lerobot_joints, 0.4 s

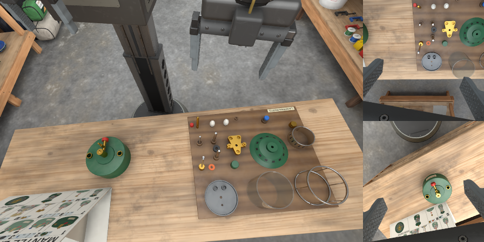R joints 132 1 -87 120 -69 38 -143, 316 9 475, 0 0 -100, 0 100 0, 110. L joints -14 134 23 113 -70 40 135, 416 442 494, 4 -4 -100, 2 100 -4, 110. Torso joints 930. Base. Camera 651 413 735, -43 -13 -89, -17 98 -6
{"right_j1.pos": 132.3, "right_j2.pos": 1.3, "right_j3.pos": -86.6, "right_j4.pos": 119.9, "right_j5.pos": -68.9, "right_j6.pos": 37.8, "right_j7.pos": -142.8, "right_grip.pos": 100, "left_j1.pos": -14.1, "left_j2.pos": 133.6, "left_j3.pos": 23.4, "left_j4.pos": 113.0, "left_j5.pos": -69.9, "left_j6.pos": 39.8, "left_j7.pos": 135.1, "left_grip.pos": 100, "t1.pos": 930.4, "forward.pos": 0.0, "left.pos": 0.0, "turn_left.pos": 0.0}

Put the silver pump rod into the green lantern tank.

{"right_j1.pos": 132.3, "right_j2.pos": 1.3, "right_j3.pos": -86.6, "right_j4.pos": 119.8, "right_j5.pos": -69.0, "right_j6.pos": 37.9, "right_j7.pos": -142.9, "right_grip.pos": 100, "left_j1.pos": -3.0, "left_j2.pos": 126.1, "left_j3.pos": 13.3, "left_j4.pos": 113.7, "left_j5.pos": -70.6, "left_j6.pos": 39.6, "left_j7.pos": 124.0, "left_grip.pos": 100, "t1.pos": 930.0, "forward.pos": 0.1, "left.pos": 0.0, "turn_left.pos": 0.0}
